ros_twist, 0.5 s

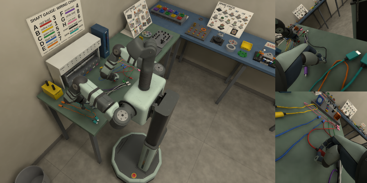R 458 -255 868, 19 -6 -98, -27 -96 0, 3, tips 14 26 91, 16 46 93, 6 38 53, -8 36 47. L 402 87 895, -25 7 -97, 25 97 0, 0, tips 11 -37 105, 14 -43 105, 5 -38 53, -8 -36 47. Base. Camera -198 620 2106, 26 -56 -79, -85 -51 8

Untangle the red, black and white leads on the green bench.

right_twist: {linear: {x: -0.001, y: 0.000, z: -0.005}, angular: {x: 0.01, y: -0.01, z: 0.00}}
right_gripper: {position: 0.000}
right_thumb: {thumb_x: 0.000, thumb_y: 0.000, thumb_z: 0.000}
right_index: {index_x: 0.000, index_y: 0.000, index_z: 0.000}
right_middle: {middle_x: 0.000, middle_y: 0.000, middle_z: 0.000}
right_ring: {ring_x: 0.000, ring_y: 0.000, ring_z: 0.000}
left_twist: {linear: {x: 0.000, y: 0.000, z: 0.000}, angular: {x: 0.00, y: 0.00, z: 0.00}}
left_gripper: {position: 0.000}
left_thumb: {thumb_x: 0.000, thumb_y: 0.000, thumb_z: 0.000}
left_index: {index_x: 0.000, index_y: 0.000, index_z: 0.000}
left_middle: {middle_x: 0.000, middle_y: 0.000, middle_z: 0.000}
left_ring: {ring_x: 0.000, ring_y: 0.000, ring_z: 0.000}
cmd_vel: {linear: {x: 0.000, y: 0.000}, angular: {z: 0.000}}
